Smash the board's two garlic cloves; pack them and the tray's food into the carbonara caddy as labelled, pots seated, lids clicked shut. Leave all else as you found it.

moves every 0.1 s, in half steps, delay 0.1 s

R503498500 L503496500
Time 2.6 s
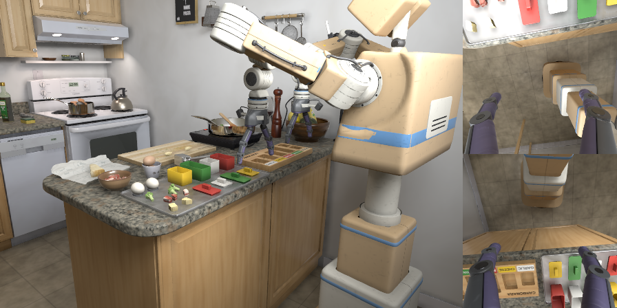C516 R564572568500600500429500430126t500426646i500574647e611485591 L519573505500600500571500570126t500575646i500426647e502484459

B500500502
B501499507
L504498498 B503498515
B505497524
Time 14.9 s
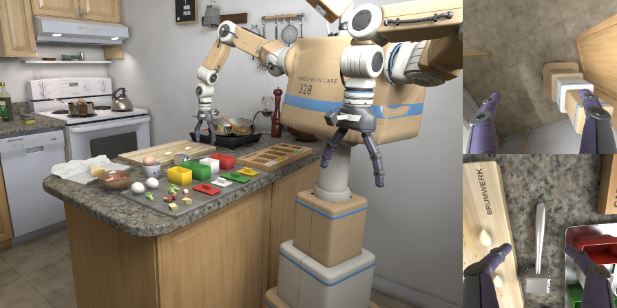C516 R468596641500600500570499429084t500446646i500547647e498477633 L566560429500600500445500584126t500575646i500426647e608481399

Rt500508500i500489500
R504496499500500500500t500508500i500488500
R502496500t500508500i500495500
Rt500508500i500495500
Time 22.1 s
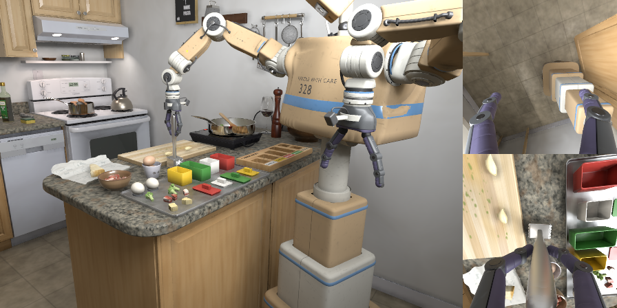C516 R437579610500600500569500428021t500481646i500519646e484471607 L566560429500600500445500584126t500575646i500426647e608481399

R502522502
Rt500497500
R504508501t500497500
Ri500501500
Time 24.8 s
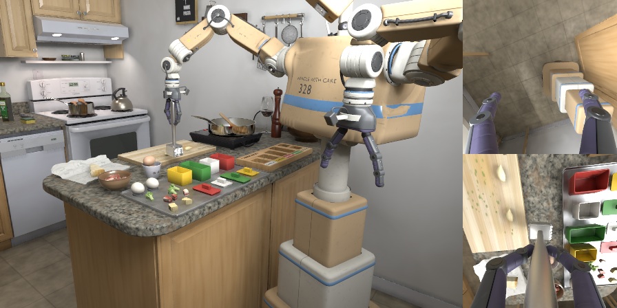C516 R436564611500600500569500428015t500484645i500516646e489463608 L566560429500600500445500584126t500575646i500426647e608481399

R467452574
R464468581502498500500
R466468578502498500500
R474474565
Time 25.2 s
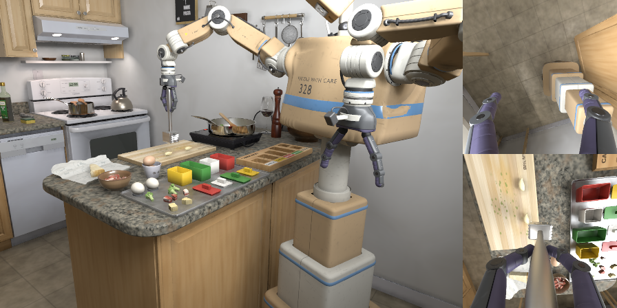C516 R429553627500600500570500429015t500484645i500516646e487467610 L566560429500600500445500584126t500575646i500426647e608481399

R481478549500498502500
R492486526
R499490508
hold
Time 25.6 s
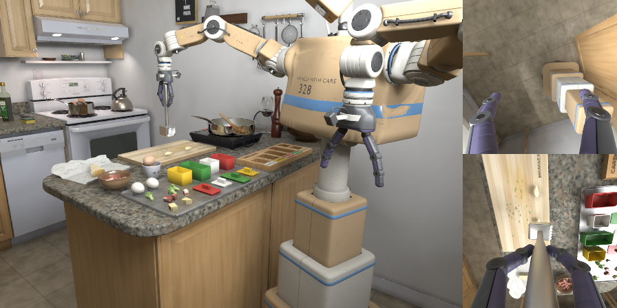C516 R425550636500600499571500429015t500484645i500516646e485472611 L566560429500600500445500584126t500575646i500426647e608481399

hold
hold
R504550501
R502604502502502500500
R502632502
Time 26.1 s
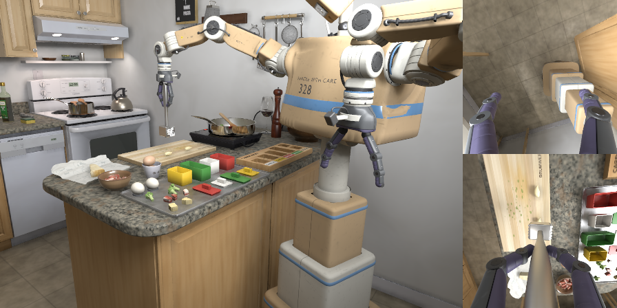C516 R425557636500600500571500429015t500484645i500516646e483478612 L566560429500600500445500584126t500575646i500426647e608481399

R504610501
R506528499
R502498498
R502496500
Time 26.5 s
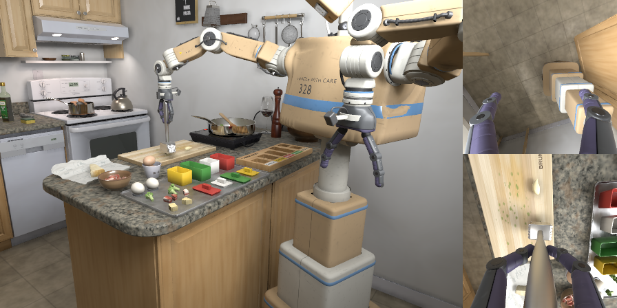C516 R424570636500600501570500429015t500484645i500516646e482483613 L566560429500600500445500584126t500575646i500426647e608481399

hold
hold
hold
R504472499
R509448503
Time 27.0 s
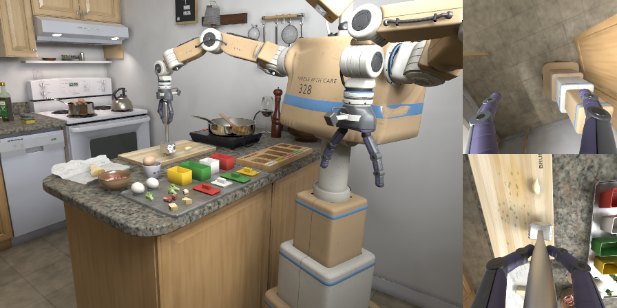C516 R424570637500600501570500429015t500484645i500516646e482482613 L566560429500600500445500584126t500575646i500426647e608481399

R521430519
R539430540
R556442560
R564458571
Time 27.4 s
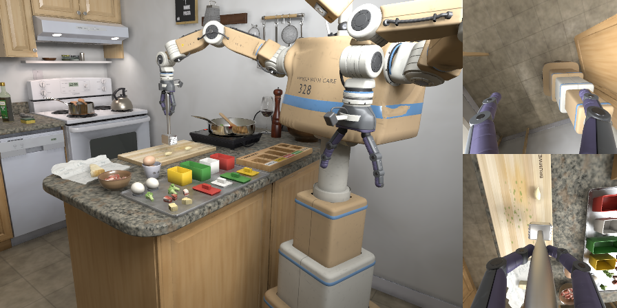C516 R429557642500600500570501429015t500484645i500516646e487473617 L566560429500600500445500584126t500575646i500426647e608481399

R566468575
R562472569
R554474560
R541478544
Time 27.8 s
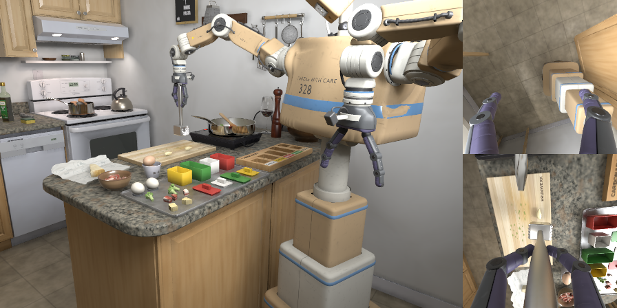C516 R441552657500600500570500429015t500484645i500516646e495468624 L566560429500600500445500584126t500575646i500426647e608481399

R524486523
R511492508
hold
hold
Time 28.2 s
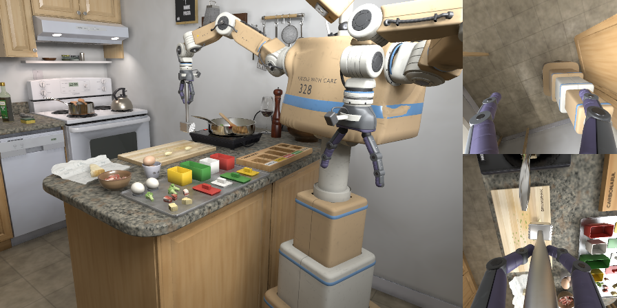C516 R445550662500600500570500429015t500484645i500516646e496467625 L566560429500600500445500584126t500575646i500426647e608481399

hold
R504548499500498500500
R502602500498498500500
R502634500
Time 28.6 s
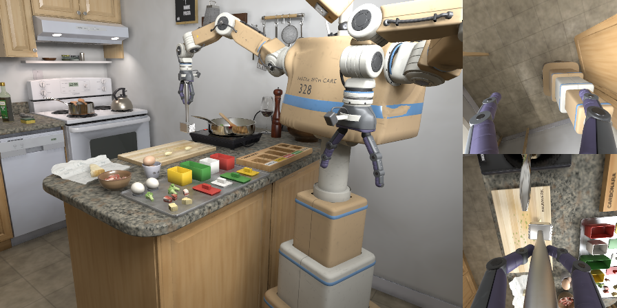C516 R445557662500600500571500429015t500484645i500516646e495473627 L566560429500600500445500584126t500575646i500426647e608481399

R502614500
R504528499
R504500497500500500500
hold
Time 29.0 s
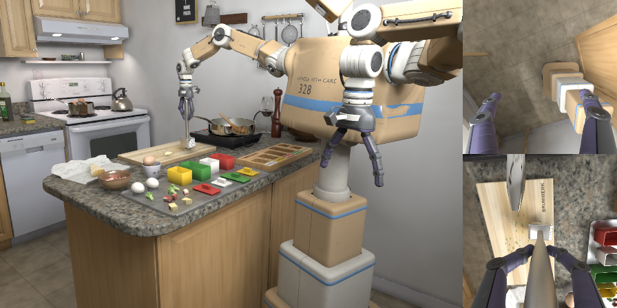C516 R444570662500600500571499429015t500484645i500516646e493478629 L566560429500600500445500584126t500575646i500426647e608481399

hold
hold
hold
R504472499
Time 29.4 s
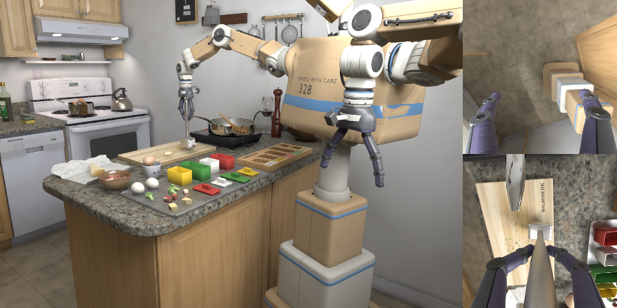C516 R444570662501600500571499429015t500485645i500516646e493478629 L566560429500600500445500584126t500575646i500426647e608481399

R501448494
R486430476500500502500
R473432456
R458444438
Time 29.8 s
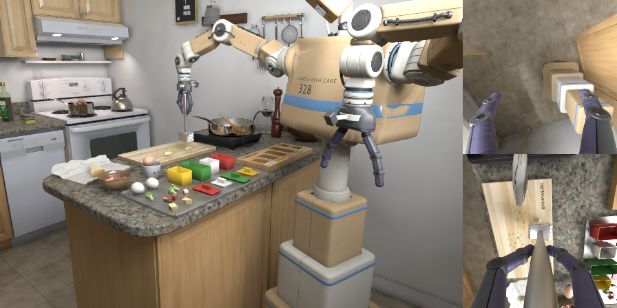C516 R441559658500600500571500429015t500484645i500516646e493472625 L566560429500600500445500584126t500575646i500426647e608481399

R448458427
R445468422
R448470425500500502500
R460474439
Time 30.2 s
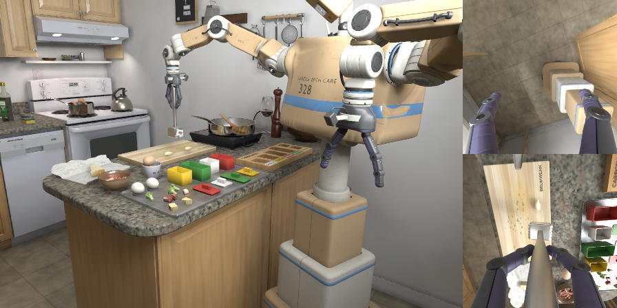C516 R429552643500600500571500429015t500484645i500516646e487471615 L566560429500600500445500584126t500575646i500426647e608481399

R470478452
R486486474
hold
hold
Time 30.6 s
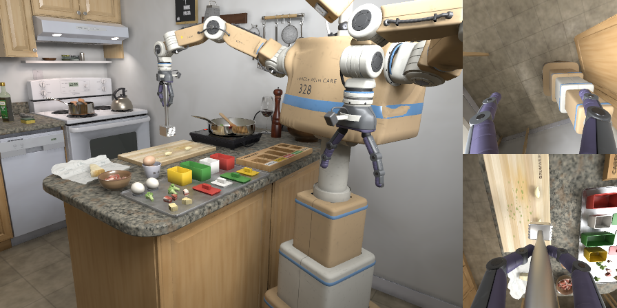C516 R425550636500600500571500429015t500484645i500516646e485472611 L566560429500600500445500584126t500575646i500426647e608481399

hold
hold
hold
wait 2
R506492499
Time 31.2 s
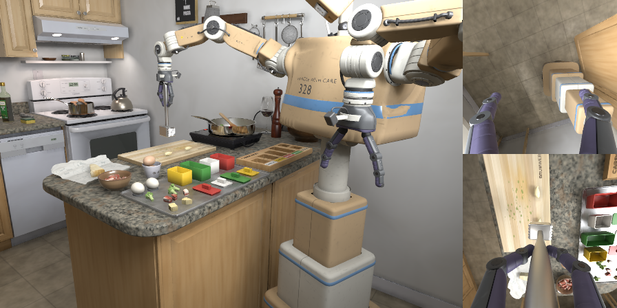C516 R425550636500600500571500429015t500484645i500516646e485472611 L566560429500600500445500584126t500575646i500426647e608481399

hold
hold
hold
R504532499
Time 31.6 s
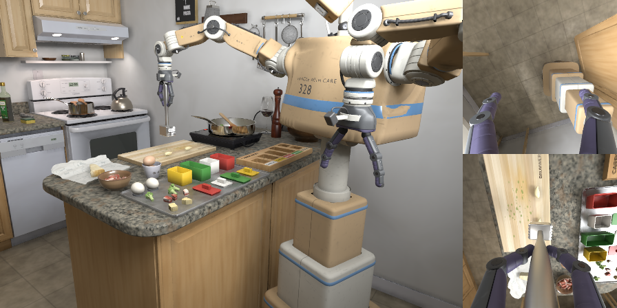C516 R425550636500600500571500429015t500484645i500516646e485472611 L566560429500600500445500584126t500575646i500426647e608481399

R502570500500502500500
R504586499
R504572499
R504552499
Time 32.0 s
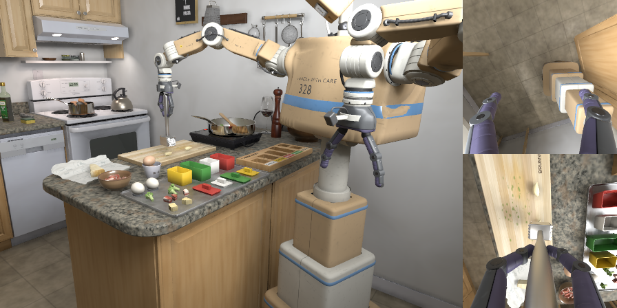C516 R425566636500600500570500429015t500484645i500516646e483480613 L566560429500600500445500584126t500575646i500426647e608481399

R504532499
R506522499
R506516499
R506518501
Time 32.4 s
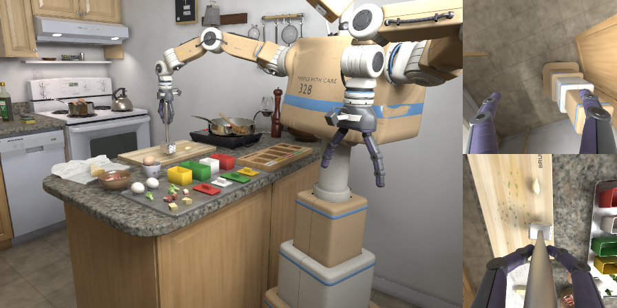C516 R425570636499600501570501429015t500485645i500516646e482483613 L566560429500600500445500584126t500575646i500426647e608481399

hold
hold
hold
hold
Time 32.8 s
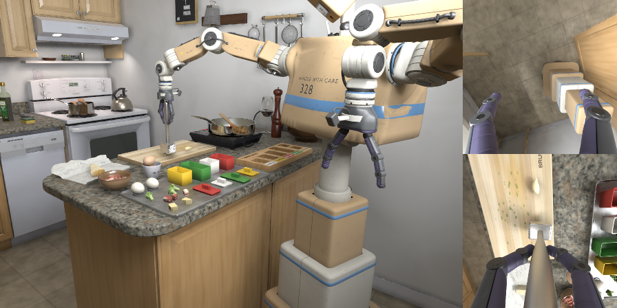C516 R425570636499600501570501429015t500485645i500516646e482483613 L566561429500600500445500584126t500575646i500426647e607481399

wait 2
R505538503
R505554503
R507562505
R493498507500500500500
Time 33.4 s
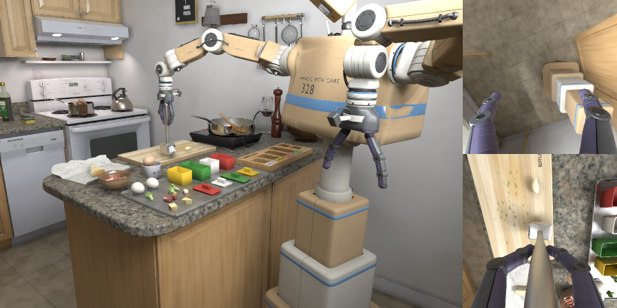C516 R425573635499600501570501429015t500485645i500517646e481486613 L567561428500600500445500583126t500575646i500426647e607481399

hold
R495482505502500502500
R495482505502500502500
hold
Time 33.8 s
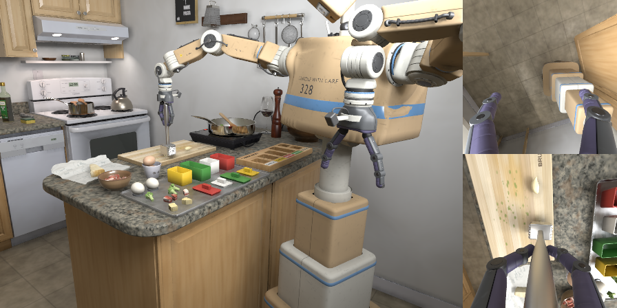C516 R423572636499600501570501429015t500485645i500517646e481484613 L565560429500600500445500584126t500575646i500426647e607481399

R506484501
R510456498
R515432504
R526422522
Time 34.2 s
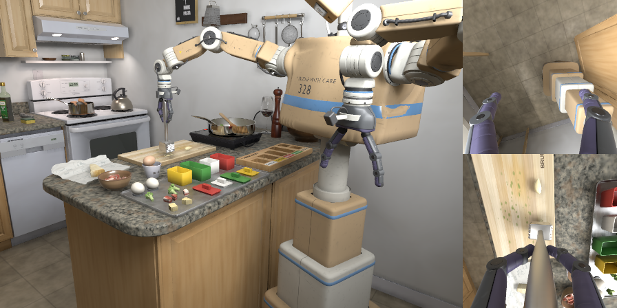C516 R424565637499600501570502429015t500485645i500517646e483479613 L566560429500600500445500584126t500575646i500426647e608481399

R539428544
R555446564
R564462575
R567468577498500498500
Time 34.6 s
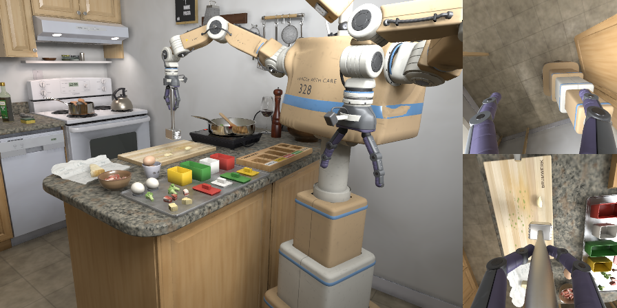C516 R433554649499600501570502429015t500485645i500517646e490470619 L566560429500600500445500584126t500575646i500426647e608481399

R562470573
R552474561
R537482541
R521488519
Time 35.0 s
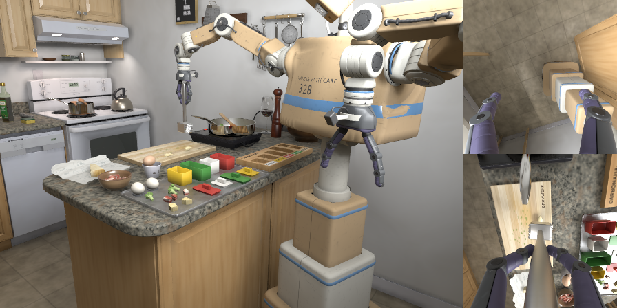C516 R444550662499600500570500429015t500485645i500517646e496468625 L566560429500600500445500584126t500575646i500426647e608481399

hold
hold
hold
hold
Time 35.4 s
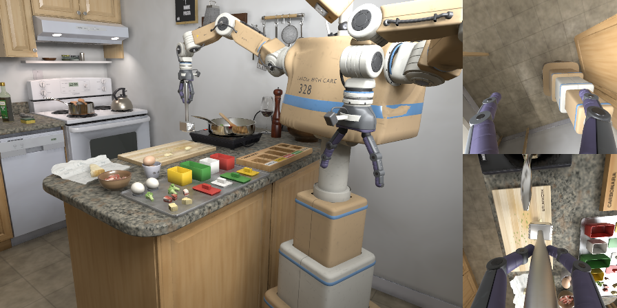C516 R444550663499600500570500429015t500485645i500517646e496468626 L566560429500600500445500584126t500575646i500426647e608481399

R504534497500498500500
R506570497500498498500
R506586499
R504574499
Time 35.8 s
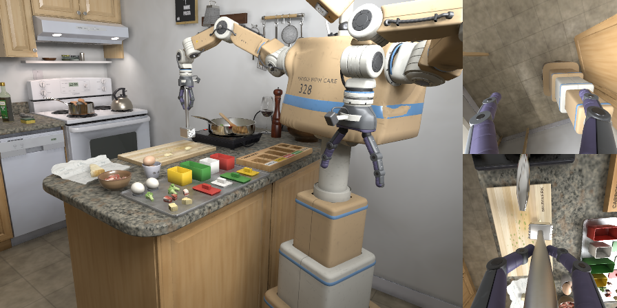C516 R444562662501600500571499429015t500485645i500517646e494474628 L566560429500600500445500584126t500575646i500426647e608481399

R504552497
R506534497
R506522499
R506516499
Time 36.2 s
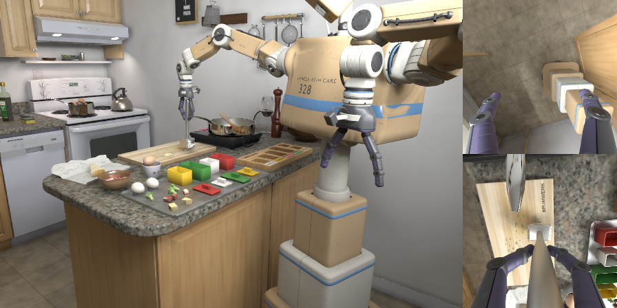C516 R444570662500600500571500430015t500485645i500517646e493478629 L566560429500600500445500584126t500575646i500426647e608481399

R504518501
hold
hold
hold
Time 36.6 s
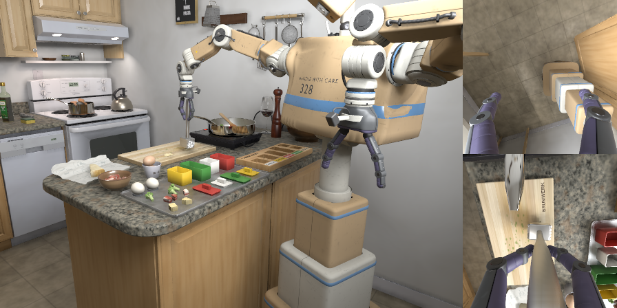C516 R444570662500600501571500429015t500485645i500517646e492479629 L566561429500600500445500584126t500575646i500426647e607481399

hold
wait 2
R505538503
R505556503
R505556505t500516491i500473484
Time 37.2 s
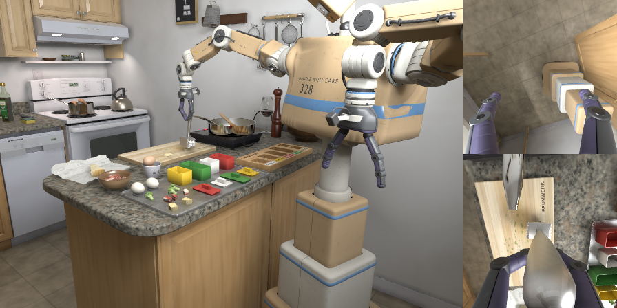C516 R445574662501600500571500429000t500494642i500505641e492480629 L566561429500600500445500584126t500575646i500426647e607481399

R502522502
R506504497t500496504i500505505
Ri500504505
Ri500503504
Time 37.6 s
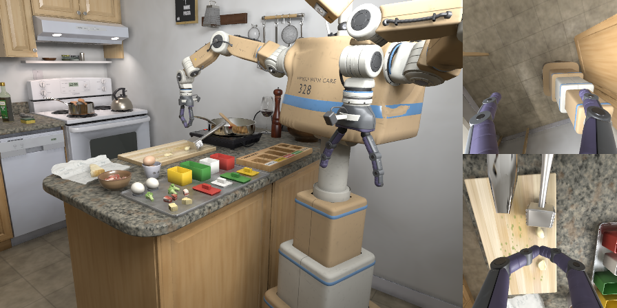C516 R445580662500600500571500429000t500491645i500507645e492484630 L566560429500600500445500584126t500575646i500426647e608481399

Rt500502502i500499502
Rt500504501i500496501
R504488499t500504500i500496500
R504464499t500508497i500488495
